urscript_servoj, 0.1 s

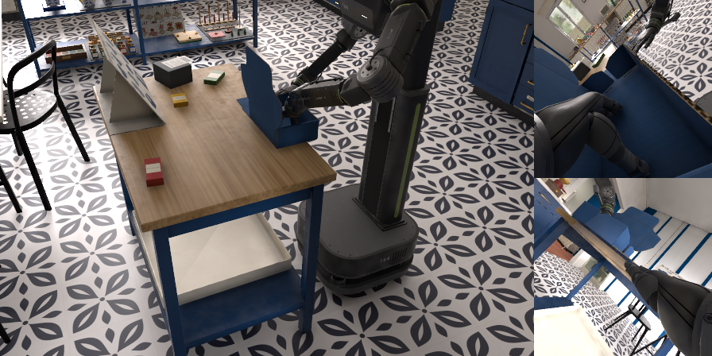R joints -35 13 12 74 136 -55 -139, 240 -260 699, 56 32 -76, 66 38 64, 23, tips 47 87 63, 22 120 81, 3 126 89, -15 122 82, -33 101 74. L joints 55 38 -103 101 60 -26 -12, 376 32 793, 3 -3 -100, -15 99 -3, 81, tips 14 10 102, 18 -89 104, 3 -90 105, -11 -90 102, -24 -88 86. Torso joints 801. Base. Camera 1031 1338 1651, -33 -74 -59, -91 41 0
servoj([-0.6153, 0.2272, 0.2092, 1.2883, 2.3743, -0.9603, -2.4178]) # right
rq_move(181) # right
set_thumb([0.047, 0.087, 0.063]) # right
set_index([0.022, 0.120, 0.081]) # right
set_middle([0.003, 0.126, 0.089]) # right
set_ring([-0.015, 0.122, 0.082]) # right
set_little([-0.033, 0.101, 0.074]) # right
servoj([0.9648, 0.6554, -1.7961, 1.7552, 1.0533, -0.4538, -0.2138]) # left
rq_move(0) # left
set_thumb([0.014, 0.010, 0.102]) # left
set_index([0.018, -0.089, 0.104]) # left
set_middle([0.003, -0.090, 0.105]) # left
set_ring([-0.011, -0.090, 0.102]) # left
set_little([-0.024, -0.088, 0.086]) # left
set_torso([0.801])
set_base([0.000, 0.000, 0.0000])

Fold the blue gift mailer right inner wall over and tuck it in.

servoj([-0.6485, 0.3391, 0.1660, 1.4551, 2.3051, -0.8590, -2.2479]) # right
rq_move(182) # right
set_index([0.022, 0.120, 0.082]) # right
set_middle([0.003, 0.128, 0.086]) # right
set_little([-0.033, 0.103, 0.071]) # right
servoj([0.9537, 0.6499, -1.7976, 1.7375, 1.0455, -0.4524, -0.2078]) # left
rq_move(27) # left
set_thumb([0.018, 0.006, 0.103]) # left
set_middle([0.002, -0.079, 0.107]) # left
set_base([0.000, 0.000, 0.0001])
